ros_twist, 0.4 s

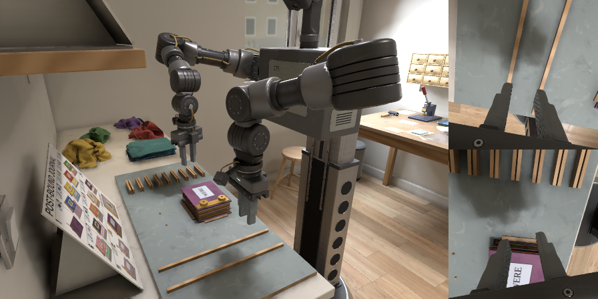R 458 -134 952, 0 0 -100, -94 -34 0, 33. L 456 265 952, 0 0 -100, 0 -100 0, 29. Base. Camera 790 785 1371, -43 -83 -36, -88 47 -1

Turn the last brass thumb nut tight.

finished: true
